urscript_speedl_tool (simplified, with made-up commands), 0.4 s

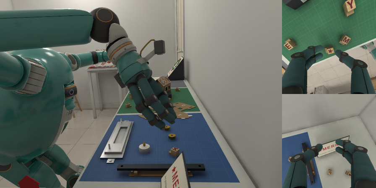R 43 151 377, 52 79 -33, -38 -13 -92, 33, tips 0 -26 145, 12 25 147, -12 25 147. L -78 318 1332, 0 100 -1, -56 0 -83, 32, tips 0 25 146, 12 -24 147, -12 -24 147. Base. Camera 379, -2 26 96, 100 6 0

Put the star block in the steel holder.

right: speedl(in_tool([0.000, 0.000, 0.000, 0.00, 0.00, 0.00]), a=5)
right: rq_move(186)
right: set_thumb([0.000, 0.000, 0.000])
right: set_index([0.000, 0.000, 0.000])
right: set_middle([0.000, 0.000, 0.000])
left: speedl(in_tool([-0.006, 0.013, -0.001, 0.02, 0.00, 0.03]), a=5)
left: rq_move(191)
left: set_thumb([0.000, 0.000, 0.000])
left: set_index([0.000, 0.000, 0.000])
left: set_middle([0.000, 0.000, 0.000])
set_base([0.000, 0.000, 0.000])
